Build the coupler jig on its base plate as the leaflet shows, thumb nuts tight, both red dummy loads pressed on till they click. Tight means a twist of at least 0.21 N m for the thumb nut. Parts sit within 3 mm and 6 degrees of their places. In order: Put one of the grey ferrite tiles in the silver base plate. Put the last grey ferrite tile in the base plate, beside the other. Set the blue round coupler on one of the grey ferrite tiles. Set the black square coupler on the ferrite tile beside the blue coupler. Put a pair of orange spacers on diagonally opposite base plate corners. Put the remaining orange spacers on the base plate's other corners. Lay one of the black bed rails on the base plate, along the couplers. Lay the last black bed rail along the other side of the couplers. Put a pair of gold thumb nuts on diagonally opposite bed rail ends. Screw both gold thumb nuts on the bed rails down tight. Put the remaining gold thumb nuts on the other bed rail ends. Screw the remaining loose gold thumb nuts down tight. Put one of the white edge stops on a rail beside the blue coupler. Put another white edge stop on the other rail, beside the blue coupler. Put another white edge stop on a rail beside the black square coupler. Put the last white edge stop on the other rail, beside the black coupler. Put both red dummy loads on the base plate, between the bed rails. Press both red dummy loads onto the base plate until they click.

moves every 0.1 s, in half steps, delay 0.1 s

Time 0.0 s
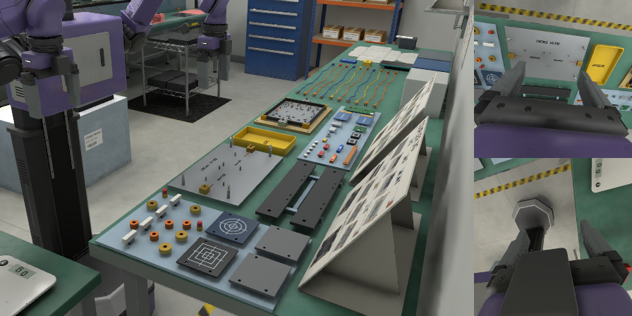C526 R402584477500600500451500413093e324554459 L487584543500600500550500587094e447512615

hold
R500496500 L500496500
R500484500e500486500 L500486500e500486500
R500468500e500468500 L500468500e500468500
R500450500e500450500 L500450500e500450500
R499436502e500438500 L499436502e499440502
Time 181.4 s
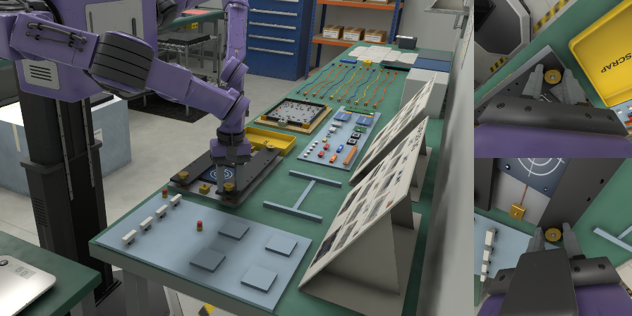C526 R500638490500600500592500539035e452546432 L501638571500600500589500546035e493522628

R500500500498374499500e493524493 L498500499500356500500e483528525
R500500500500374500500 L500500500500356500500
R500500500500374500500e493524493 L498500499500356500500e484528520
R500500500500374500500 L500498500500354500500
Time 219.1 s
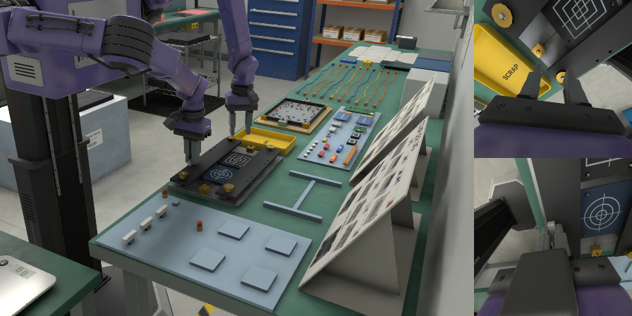C526 R473638527500600500590500456010e449542459 L507631568500600500402500480040e482498551

hold
hold
R500502500502500501514
hold
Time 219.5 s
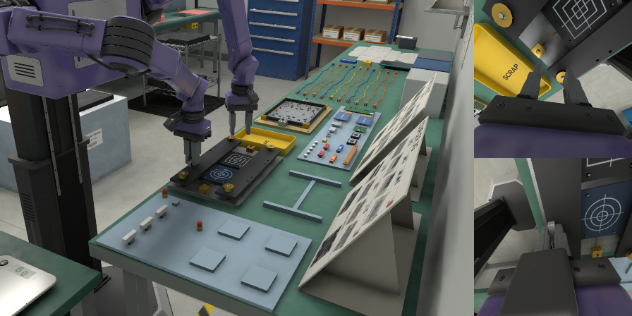C526 R473639527500600500590500456018e449542458 L507631568500600500402500480040e482498551

hold
R500500500500500500500
R500494500
R500486500
R497476493
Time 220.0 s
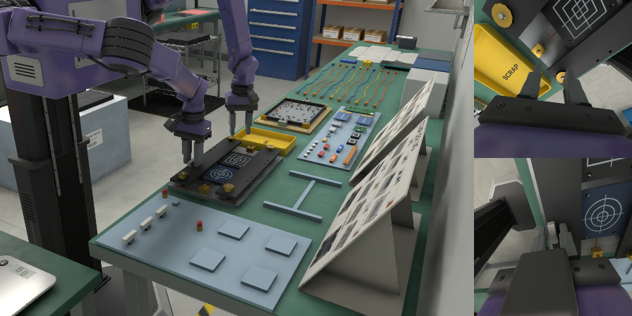C526 R473639527500600500590500456024e449542458 L507631568500600500402500480040e482498551

R494464481
R486462457500500500506e488466450
R477464428e480464428
R468474398e468468405
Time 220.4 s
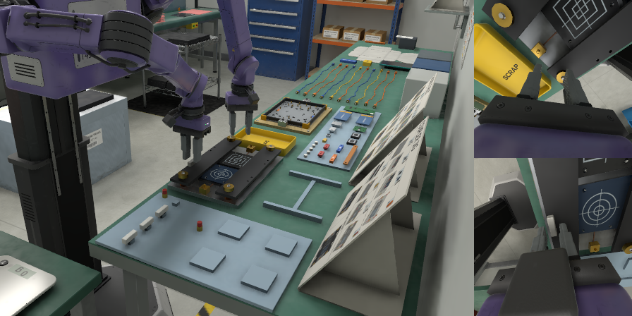C526 R472634523500600500590500456030e448537452 L507631568500600500402500480040e482498551

R461486376e455470389
R459494362e445474387
R456500356e432476383
R455500354e421478385
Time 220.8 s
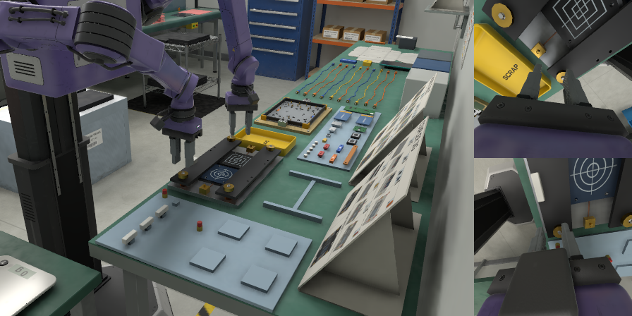C526 R467631508500600501590500456030e442534439 L507631568500600500402500480040e483498551

R453500353e409482386
R453500353e400488395
R454500352e388490398
R456500353e381490408
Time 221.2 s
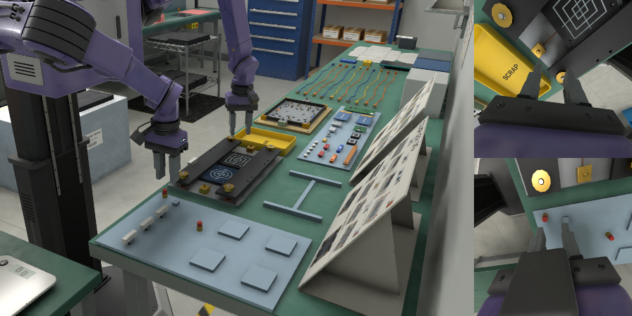C526 R459631482500600501590500456030e424530417 L507631568500600500402500480040e482498551

R456502353499502502500e374494418
R456502356e369498429
R456504360e368504441
R461508373e380510456
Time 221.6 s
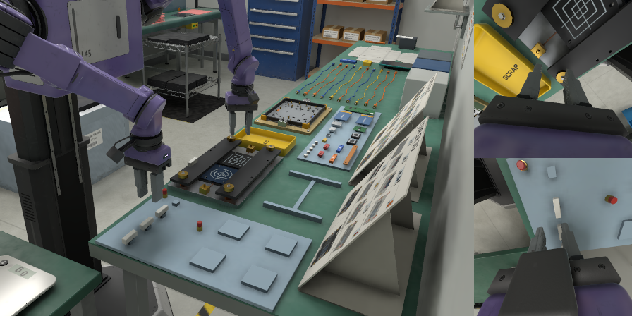C526 R452631459500600501590500456030e404529405 L507631568500600500402500480040e483498551

R468514395
R476518425
R486518454
R493514478
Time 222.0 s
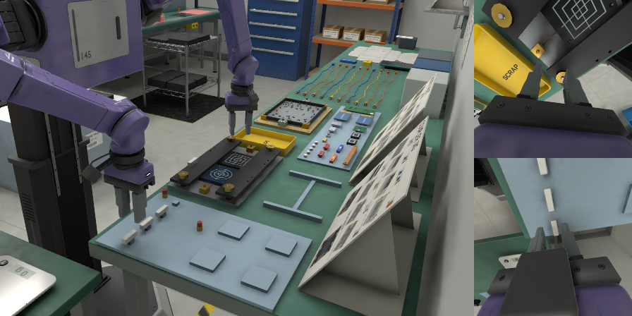C526 R447633444500600501590500456030e391531401 L507631568500600500402500480040e482498551

hold
R499504497
hold
hold
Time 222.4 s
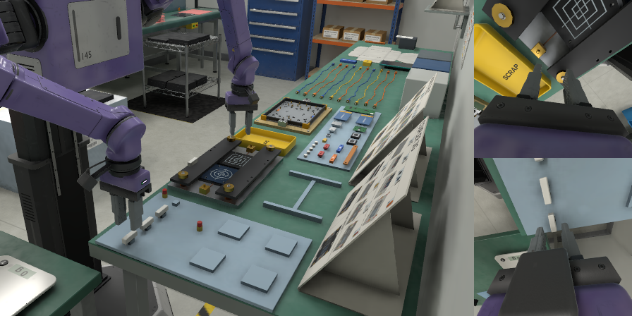C526 R446635442500600500590500456030e391532401 L507631568500600500402500480040e482498551

R500512500
R499524502
R498540503
R498546503
R499542502
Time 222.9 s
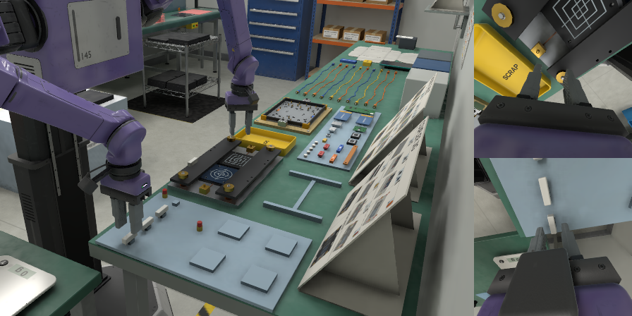C526 R446638442499600500590501456030e393533402 L507631568500600500402500480040e482498551

R500532500
R500518500
hold
hold
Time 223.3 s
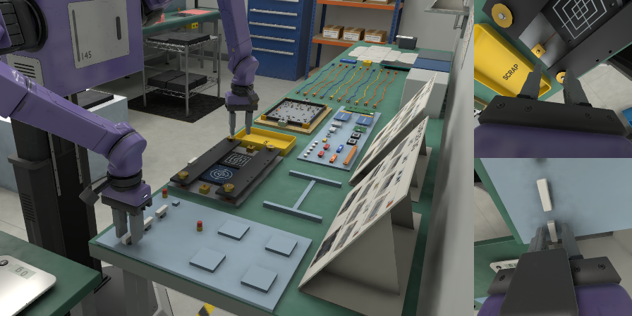C526 R446643442499600500590501456030e395535402 L507631568500600500402500480040e482498551

R500500500500500500469
hold
hold
hold
